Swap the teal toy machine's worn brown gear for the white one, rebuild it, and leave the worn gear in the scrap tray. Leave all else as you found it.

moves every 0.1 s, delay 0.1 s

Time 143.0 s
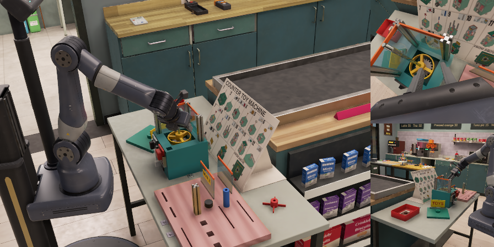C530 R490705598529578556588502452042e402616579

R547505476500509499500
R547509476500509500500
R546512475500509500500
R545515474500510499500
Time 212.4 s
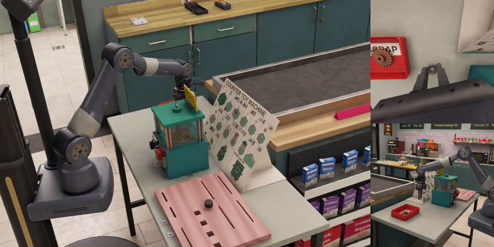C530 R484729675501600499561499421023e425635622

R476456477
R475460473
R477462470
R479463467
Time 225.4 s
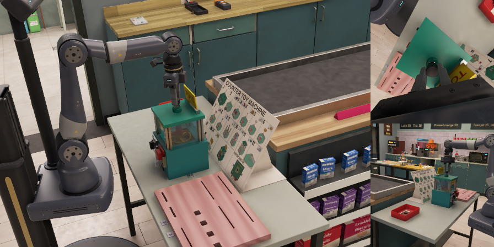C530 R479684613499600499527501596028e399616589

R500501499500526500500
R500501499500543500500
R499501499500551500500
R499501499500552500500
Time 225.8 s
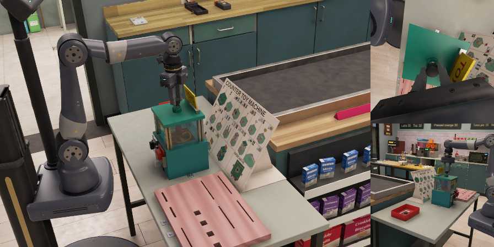C530 R479684613499600499573501568028e399616589

R499501499500552500500
R499501499500553500500
R499501499500554500500
R499501499500554500500
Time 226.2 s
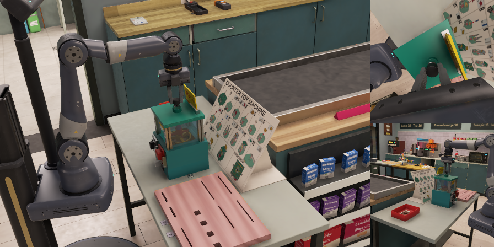C530 R479684613499600499600501497028e400616589

R499501499500552500500
R499501499500552500500
R499501499500553500500
R499501499500553500500
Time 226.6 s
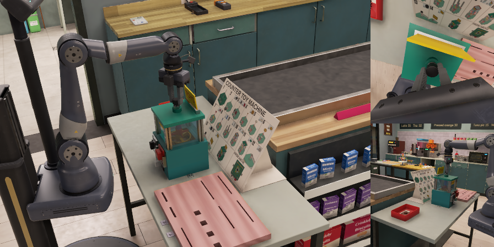C530 R479684613499600500569500428028e399616589

R498501499500553500500
R498501499500553500500
R498501499500553501500
R498501499500552501500
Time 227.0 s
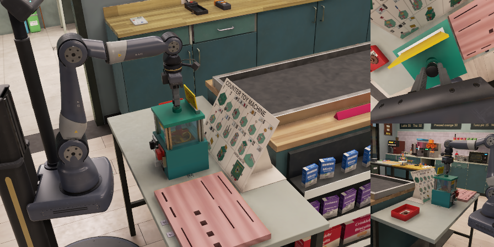C530 R479684613500600500499500400028e399616589

R498501499500554501500
R498501499500553501500
R498501499500553501500
R498501500500552501500
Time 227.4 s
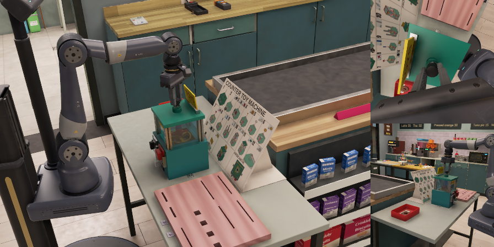C530 R479684613500600499428500431028e399616588

R498501500500552501500
R498501500500553501500
R499501500500553501500
R499501500500553501500
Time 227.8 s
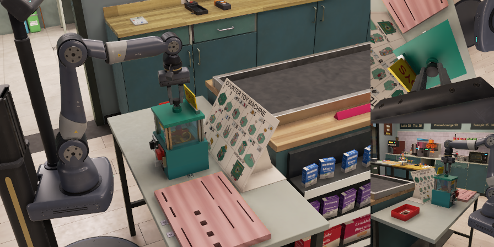C530 R479684613500600499400500501028e399616589

R499501500500553501500
R499501500500552501500
R499501500500553501500
R499501500501549500500
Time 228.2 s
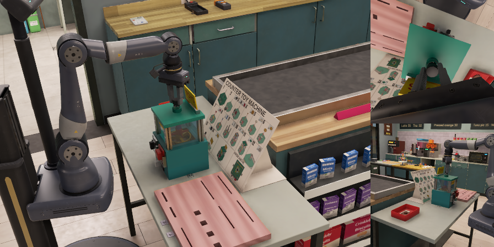C530 R479684613500600499431501572028e399616589

R499501500501530500500
R499501500500511501500
hold
hold
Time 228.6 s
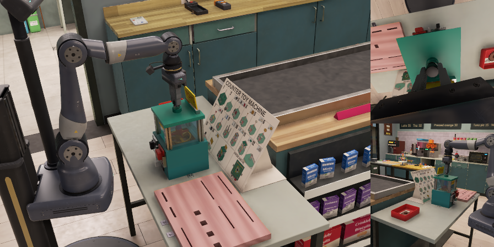C530 R479684613500600499452501588028e399616589

R499501500501497500510
R499501500501491500509
R500501499500474500500
R500500499500458500500
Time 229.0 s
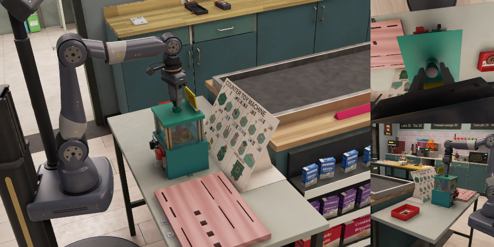C530 R479685613500600499436500577037e399616589

R500499499500449500500
R500499499500448500500
R500500499500447500500
R499500500500447500500
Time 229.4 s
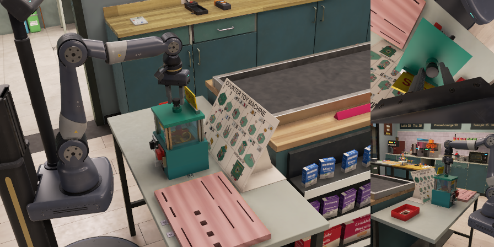C530 R479685613500600499401500511037e399616589

R499499500500448500500
R500499499500448500500
R500500499500447500500
R499500499500447500500
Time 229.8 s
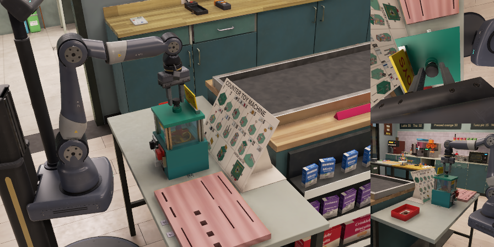C530 R479685613500600499422499437037e399616589

R499500500500448500500
R500499500500448500500
R500499499500448500500
R500500499500447500500
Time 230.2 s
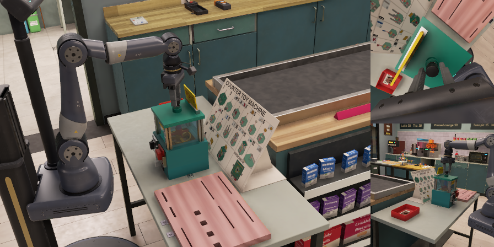C530 R479684613500600499490499401037e399616589

R499500499500447500500
R499500499500448500500
R500499499500448500500
R500499500500447500500
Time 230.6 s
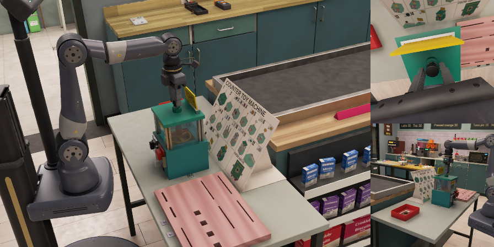C530 R479685613500600499563500423037e399616589

R500500500500447500500
R499500499500447500500
R499500499500448500500
R500499499500447500500
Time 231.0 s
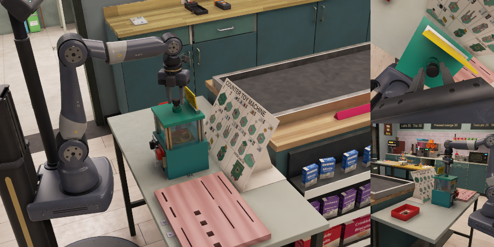C530 R479685613499600499600500491037e399616589

R500499499500448500500
R500500499500447500500
R499500500500448500500
R499500500500453500481
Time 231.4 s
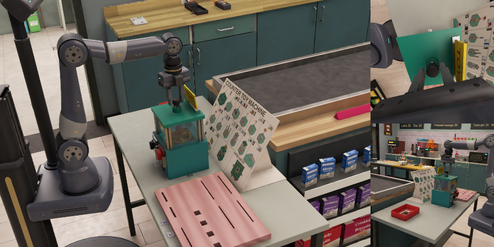C530 R479685613499600499576501565037e399616589

R500499499500473500500
R500499499500497500500
R500499499500524500500
R500499499500543500500
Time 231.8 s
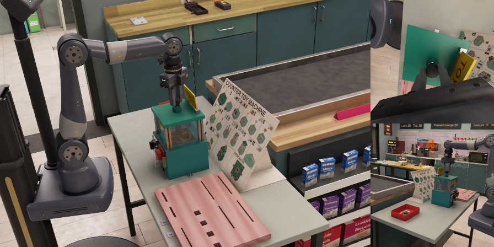C530 R479685613499600499570501571029e400616589

R499499499500552500500
R499499499500552500500
R499499498500552500500
R499499498500553500500
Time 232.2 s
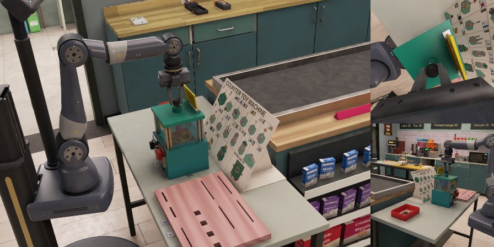C530 R479685613499600499600501501029e399616589

R499499498500553500500
R499499498500553500500
R499499498500553500500
R498499498500553500500
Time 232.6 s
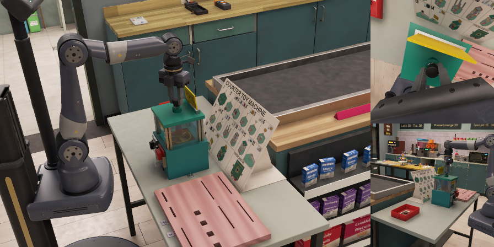C530 R479685613500600500570500429029e399616589

R498499499500552500500
R498499499500553501500
R498499499500553501500
R498499499500553500500
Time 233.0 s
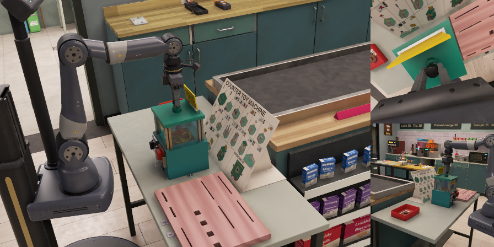C530 R479685613500600499500499400029e399616589

R498499499500552500500
R498499499500553501500
R498499499500553501500
R498499500500552501500
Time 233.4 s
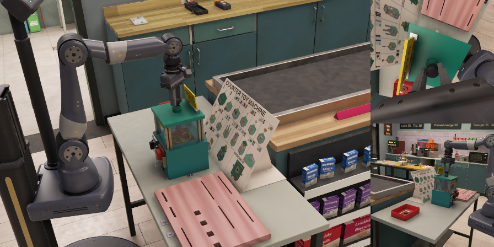C530 R479685613500600499429499430029e399616589

R498499500500552501500
R498499500500553501500
R498499500500553501500
R499499500500553501500
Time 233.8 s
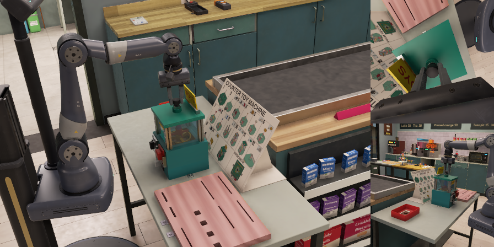C530 R479685613500600499400500501029e399616589

R499499500500552501500
R499499500500552500500
R499499500500553500500
R499499500500549500500
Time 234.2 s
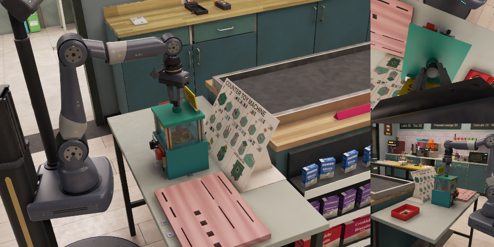C530 R479685613500600499430501572029e399616589

R499499500500530500500
R499499500501512500500
hold
hold
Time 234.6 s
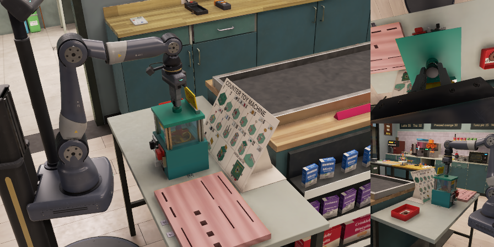C530 R479685613500600499452501588029e399616589

R500499500500497500510
R500499500500491500508
R499499500501474500500
R499500499501457501500
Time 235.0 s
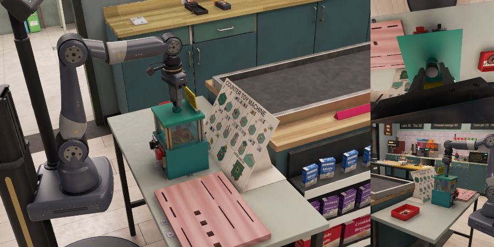C530 R479685613500600499437500578037e399616589

R500500499500449500500
R500500499500448500500
R499499499500448500500
R500499499500446500500
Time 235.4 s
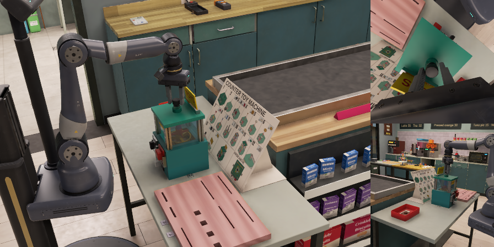C530 R479685613499600499401499511037e399616589

R500500499500448500500
R500500499500448500500
R499500499501448500500
R499499500501448500500
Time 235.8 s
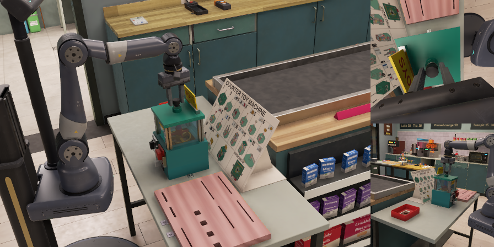C530 R479685613499600499422499437037e399616589

R500499500500447500500
R500500499500447500500
R500500499500447500500
R499499499500448500500
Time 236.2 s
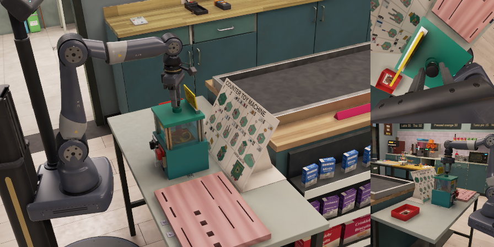C530 R479685613499600499490499401037e399616589

R499499499500447500500
R500500499500448500500
R500500500500447500500
R500499500500448500500
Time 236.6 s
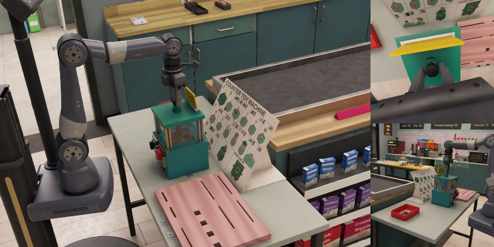C530 R479685613499600499564500423037e400616589

R499499499500448500500
R499500499500447500500
R500500499501448500500
R500500500501447500500
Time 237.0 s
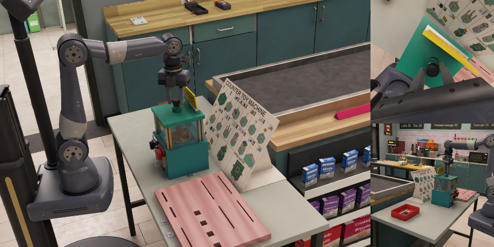C530 R479685613499600499600501491037e400616589

R500499499500448500500
R499499499500448499500
R499500499500449499500
R499500500500451500481
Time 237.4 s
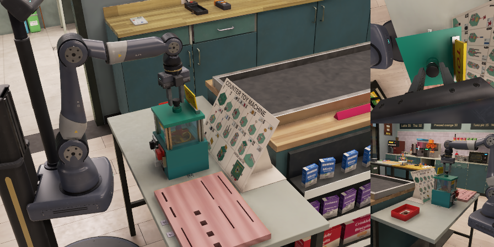C530 R479685613500600499577501564037e399616589

R500500500500471500500
R500499499500498500500
R499499499500524500500
R499499499500543500500
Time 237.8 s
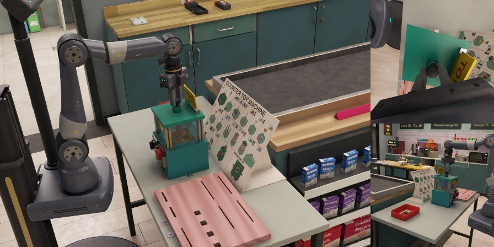C530 R479685613499600499570501571028e399616589

R499500499500552500500
R499500499500552500500
R499499499500553500500
R499499498500552500500
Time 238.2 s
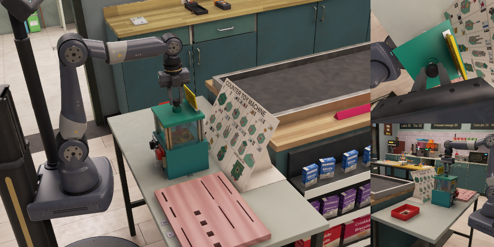C530 R479685613499600499600501501028e399616589

R499499498500553500500
R499499498500552500500
R499499499500553500500
R498499499500553500500
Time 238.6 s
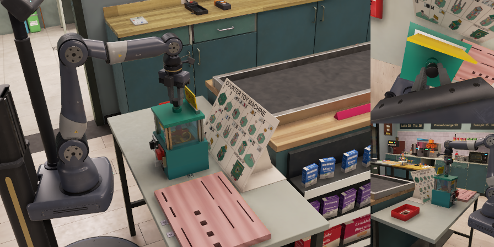C530 R479685613500600499570500429028e399616589

R498499499500552500500
R498500499500553501500
R498500499500552501500
R498500499500552500500
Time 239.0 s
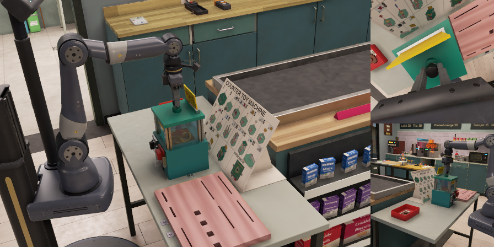C530 R479685613500600499500499400028e400616589

R498499499500552500500
R498499499500553501500
R498499499500553501500
R498499500500553501500
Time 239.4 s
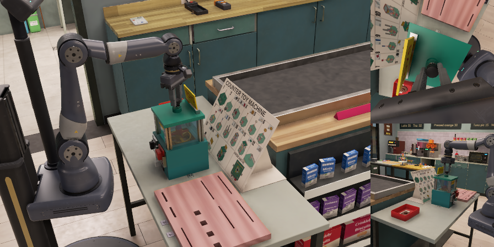C530 R479685613500600499429499430028e399616589

R498499500500552500500
R498499500500552500500
R498499500500552500500
R499500500500553500500
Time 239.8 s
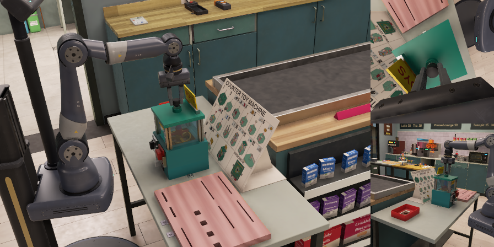C530 R479685613500600499400500501028e399616589

R499499500500552500500
R499499500500553500500
R499499500500552500500
R499499500500548500500
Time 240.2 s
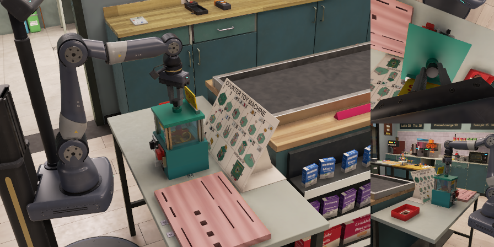C530 R479685613500600499430500572028e399616589

R499499500500530500500
R499499500500511500500
hold
hold
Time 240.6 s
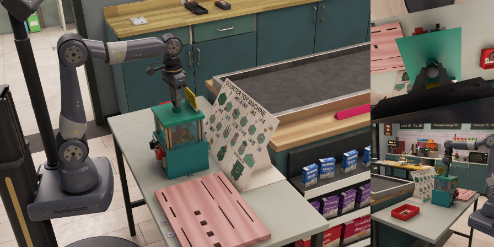C530 R479685613499600499452501588028e399616589

R499499500500497500510
R499499500500491500509
R500500499500474500500
R500500499500456500500
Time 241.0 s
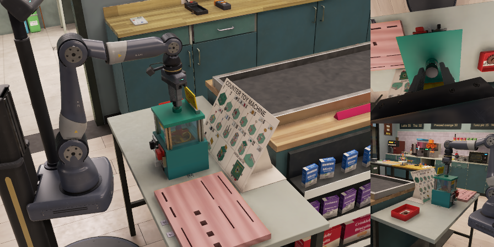C530 R479685613499600499437500578037e399616589

R500500499500449500500
R500499499500447500500
R500499499500447500500
R499500499501447500500
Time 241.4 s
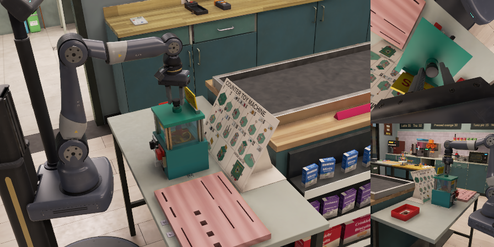C530 R479685613499600499401500511037e399616589

R499500499501447500500
R500499499500448500500
R500499500500447500500
R500500500500448500500
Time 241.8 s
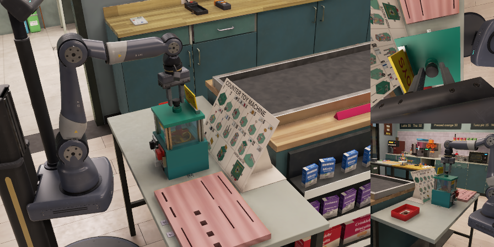C530 R479685613499600499423499437037e399616589

R499500499500448500500
R499500499500447500500
R500499499500447500500
R500499499500448500500
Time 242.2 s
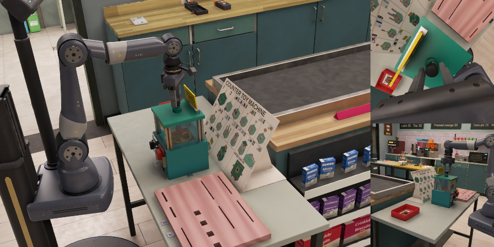C530 R479685613499600499489499401037e399616589

R500500499500447500500
R499500500500447500500
R499500500500448500500
R500499499501447500500
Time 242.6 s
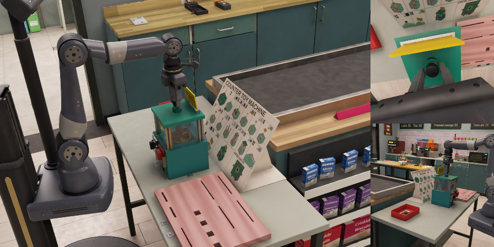C530 R479685613499600499564500423037e399616589

R500499499501448500500
R500500499500448500500
R499500499500447500500
R499499499500447500500
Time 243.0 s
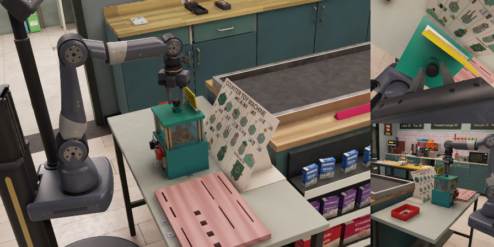C530 R479685613499600499600501492037e400616589

R500499500500449499500
R500500500500448499500
R499500499500448500500
R499499499500452500481
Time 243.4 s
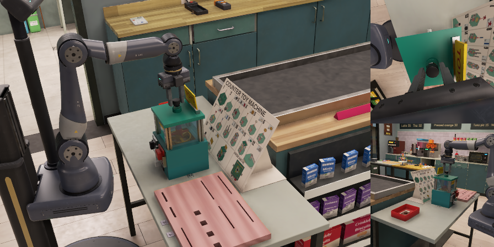C530 R479685613499600499577501564037e399616589

R500499499500472500500
R500500499500497500500
R499500499500524500500
R499500499500544500500
